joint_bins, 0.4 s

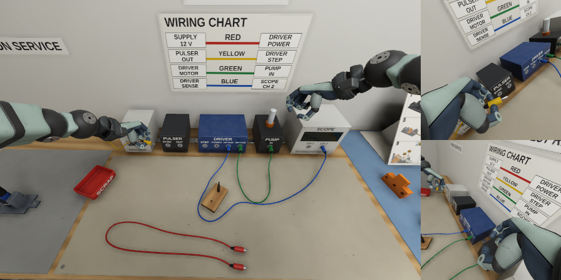R joints 152 40 21 87 9 -48 -33, 543 -235 256, -19 39 -90, 90 43 0, 12, tips 14 22 91, 14 57 92, 5 37 62, -9 34 55. L joints 146 26 -1 103 -18 -15 -13, 553 205 133, -7 -44 -90, -99 16 0, 2, tips 13 -27 91, 16 -46 92, 5 -37 53, -8 -36 47. Torso joints 635. Base. Head 0 45. Camera 135 -4 569, 70 0 -71, 0 -100 0

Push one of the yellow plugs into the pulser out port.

128 128 128 128 128 128 128 36 128 128 128 128 128 128 128 128 128 128 128 128 128 128 128 128 128 128 128 0 128 128 128 128 128 128 128 128 128 128 128 128 128 127 72 128 128 128
